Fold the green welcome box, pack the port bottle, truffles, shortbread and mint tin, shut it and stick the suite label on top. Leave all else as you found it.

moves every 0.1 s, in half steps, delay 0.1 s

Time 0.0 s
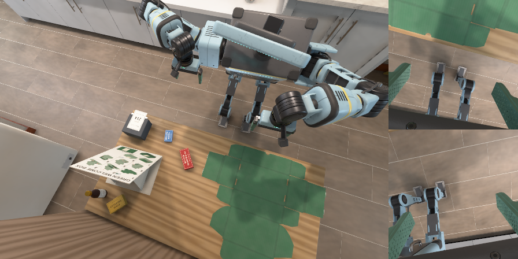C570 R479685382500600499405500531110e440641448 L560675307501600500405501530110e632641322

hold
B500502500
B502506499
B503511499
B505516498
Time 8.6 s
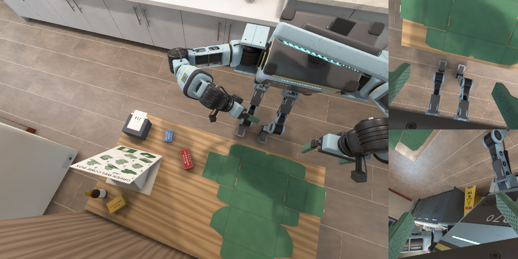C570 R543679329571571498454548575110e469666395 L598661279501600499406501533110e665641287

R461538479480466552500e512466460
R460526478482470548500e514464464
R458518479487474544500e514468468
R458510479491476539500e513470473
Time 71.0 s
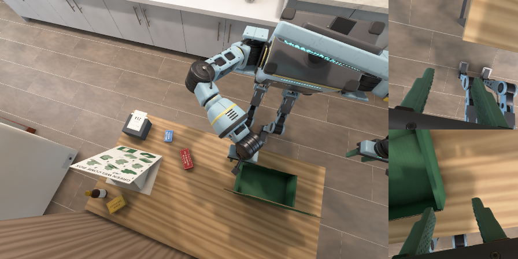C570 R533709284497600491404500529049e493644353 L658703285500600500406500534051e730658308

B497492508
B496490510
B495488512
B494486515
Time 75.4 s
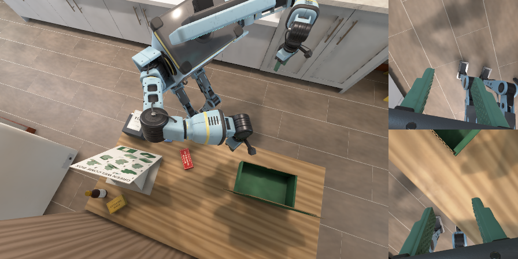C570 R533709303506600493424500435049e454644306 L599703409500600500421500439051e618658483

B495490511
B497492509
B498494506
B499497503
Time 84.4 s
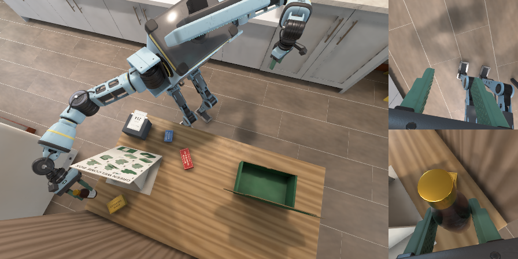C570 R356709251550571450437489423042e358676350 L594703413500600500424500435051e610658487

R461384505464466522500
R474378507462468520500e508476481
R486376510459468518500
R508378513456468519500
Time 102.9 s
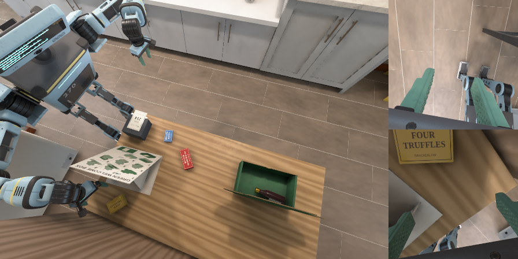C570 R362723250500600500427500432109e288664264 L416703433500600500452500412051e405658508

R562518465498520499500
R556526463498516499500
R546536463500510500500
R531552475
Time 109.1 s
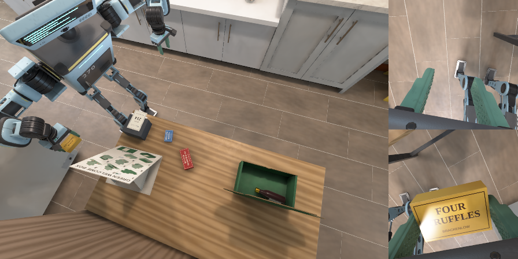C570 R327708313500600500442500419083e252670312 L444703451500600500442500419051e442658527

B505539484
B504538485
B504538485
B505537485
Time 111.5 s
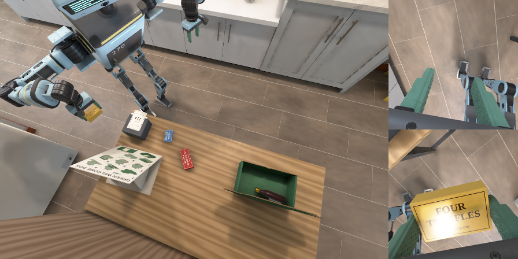C570 R347708353500600500429500429083e274670363 L484703469500600500429500430051e496658544

B507511492
B508513492
B509514491
B510515490
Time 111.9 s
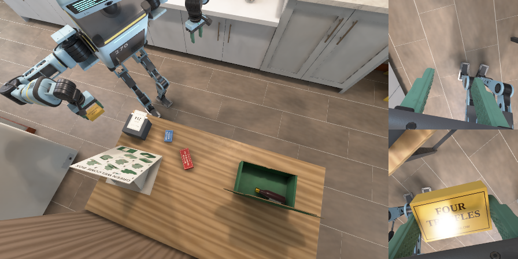C570 R350708354500600500428500431083e276670366 L490703467500600500427500431051e503658542

B511517489
B512518488
B514519486
B515521485
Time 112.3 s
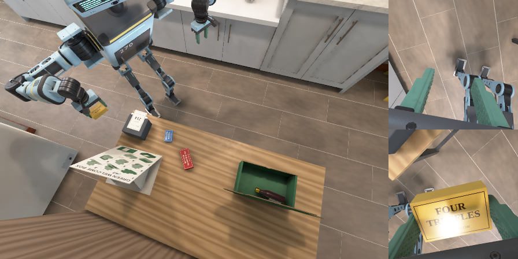C570 R354708356500600500426500433083e281670371 L497703465500600500425500433051e513658539

R501500498 B515522485
B515524485
B517525483
B518526482
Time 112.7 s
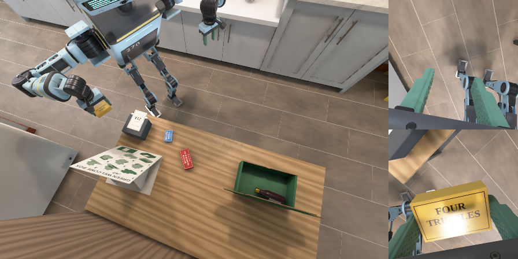C570 R360708358500600500423500437083e288670377 L507703461500600500422500437051e527658534

B519527482
B519528481
B520529480
B521530479
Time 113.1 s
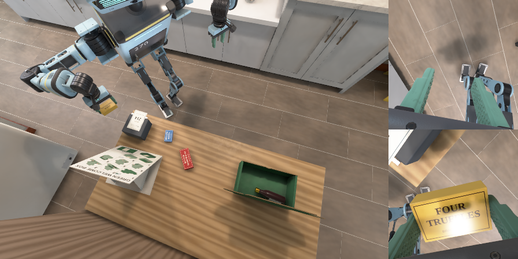C570 R367708361500600500419500441083e296670384 L520703455500600500419500441051e544658527

B521532479
B522533478
B523533477
B523534477
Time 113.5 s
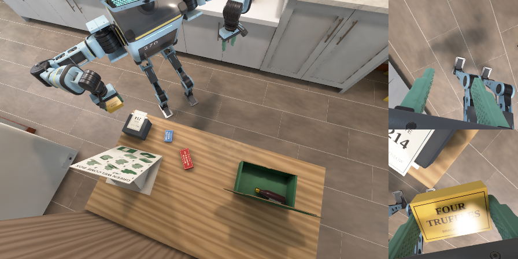C570 R375708364500600500416500446083e306670391 L534703448500600500416500447051e563658518

B524535476
B525535476
B525536475
B525537475
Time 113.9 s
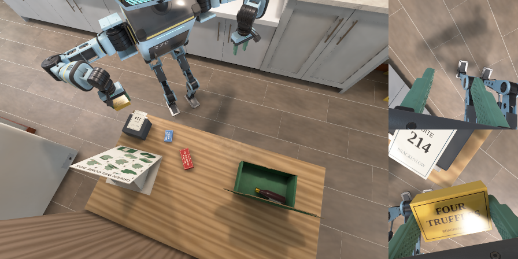C570 R386708367500600500412500453083e318670399 L551703438500600500411500454051e583658507

B526538474
B526538474
B527538474
B527539474
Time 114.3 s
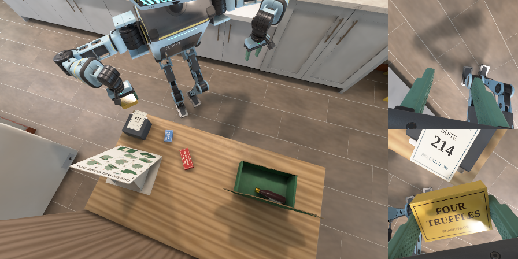C570 R396708369500600500408500460083e331670406 L567703426500600500408500461051e604658493

B527539473
B527539473
B528540473
B528540472
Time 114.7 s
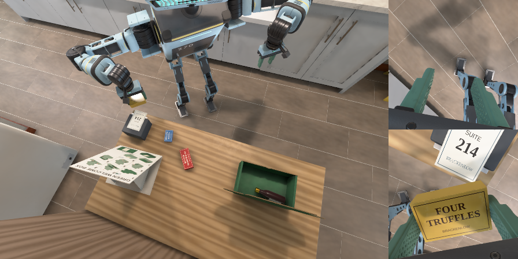C570 R408708369500600500405500468083e346670412 L582703413500600500405500468051e625658476

B528540472
B527540473
B527540473
B528540473
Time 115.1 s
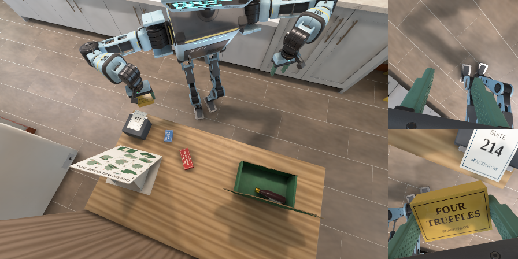C570 R418708369500600500403500475083e361670417 L595703400500600500403500476051e645658457

B528540473
B528540473
B527540473
B527539473
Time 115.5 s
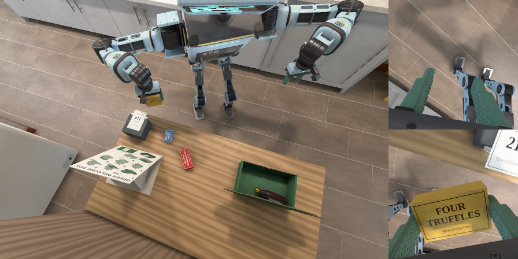C570 R431708368500600500401500484083e377670421 L610703382500600500401500485051e663658437

B527539473
B527538474
B526538474
B525537474
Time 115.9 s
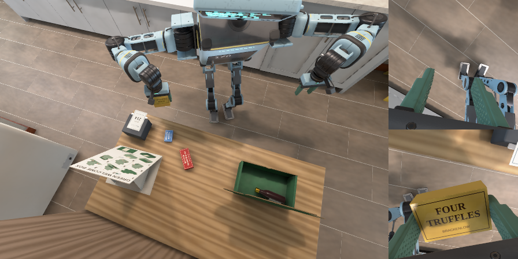C570 R442708367500600500400500492083e392670423 L622703366500600500400500493051e679658416

B525537475
B525536476
B525535476
B524535476
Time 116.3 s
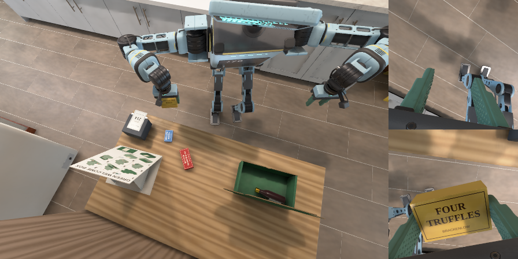C570 R452708364500600500400500500083e407670424 L631703349500600500400500501051e692658395

B523534477
B522533478
B522532478
B522531478
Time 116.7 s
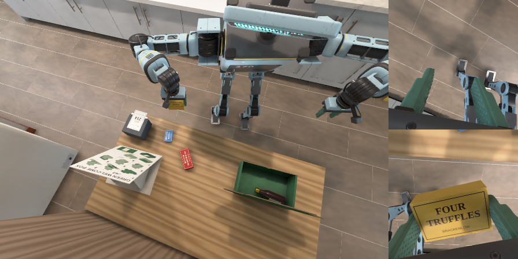C570 R460708361500600500400500506083e421670424 L638703335500600500400500507051e703658375

B521530479
B520529481
B519528481
B518527482
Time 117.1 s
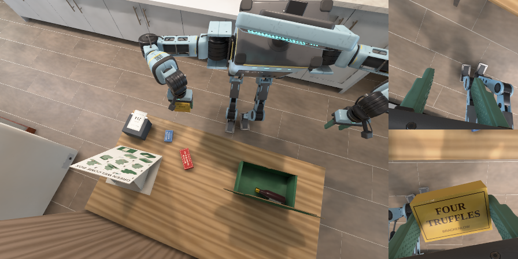C570 R468708358500600500401500513083e433670423 L644703320500600500401500513051e711658356

B517525483
B516524484
B516523484
B515522485
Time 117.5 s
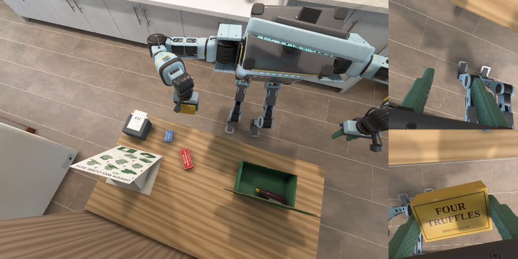C570 R476708355500600500402500519083e443670422 L649703306500600500402500519051e718658340

B514521486
B513519487
B512517488
B511516489
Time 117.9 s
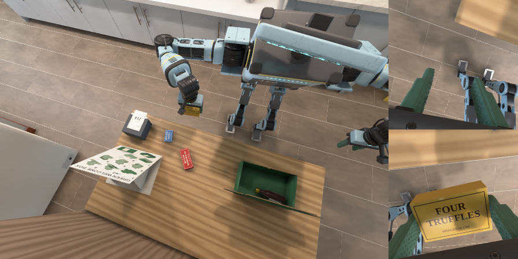C570 R481708352500600500403500523083e451670421 L652703297500600500403500523051e722658327

B509515490
B508514491
B508512492
B507510493
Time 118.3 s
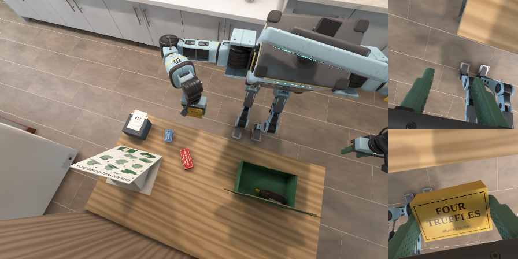C570 R485708350500600500403500526083e457670420 L654703289500600500404500527051e725658317

B506509494
B505507495
B504506496
B503504497
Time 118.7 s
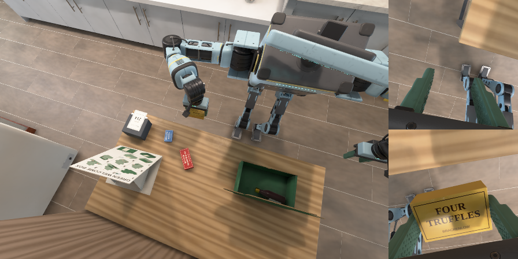C570 R487708348500600500404500528083e461670419 L655703284500600500404500528051e726658311

B502503498
hold
hold
hold
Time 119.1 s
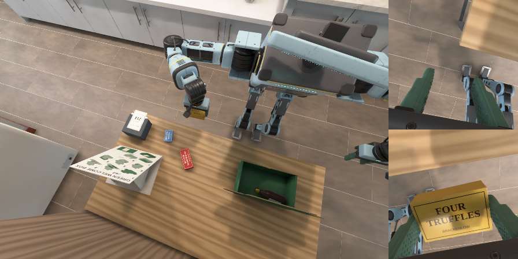C570 R488708348500600500404500529083e462670418 L655703283500600500404500529051e727658309

hold
hold
R538496468
R574492436
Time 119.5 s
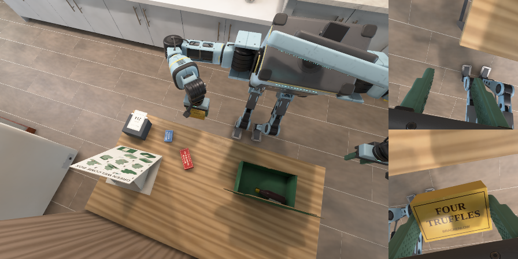C570 R488708347500600500404500529083e462670418 L655703283500600500404500529051e727658309

R589492425
R589494425
R588494426e514466375
R588494426e523468379
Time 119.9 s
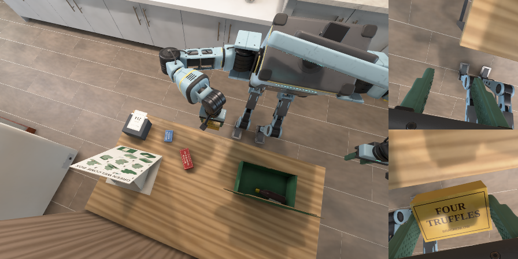C570 R505707332499600501404499529083e460664393 L655703283500600500404500529051e727658309

R586494425e534474381
R589496425e543478385
R589496425e554476390
R588496426498498499500e562482397
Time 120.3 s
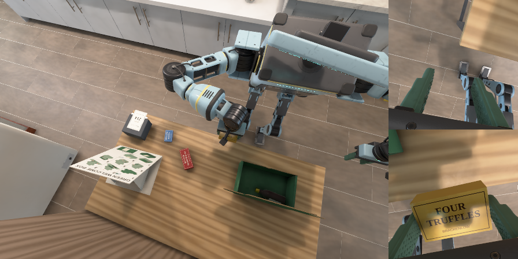C570 R524706316499600501404499529083e467658366 L655703283500600500404500529051e727658309

R586496425e565484406
R586498425
R586500425
R586502425
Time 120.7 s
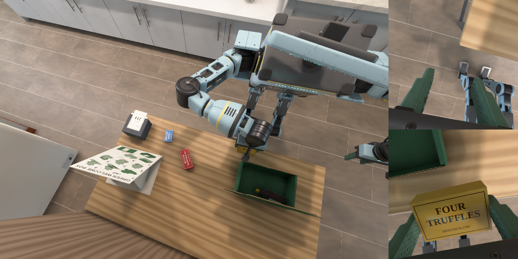C570 R546705297500600501404499528083e481654344 L655703283500600500404500529051e727658309

R586504425
R584506424e592498438
R584510424e598502443
R583518426e597510452
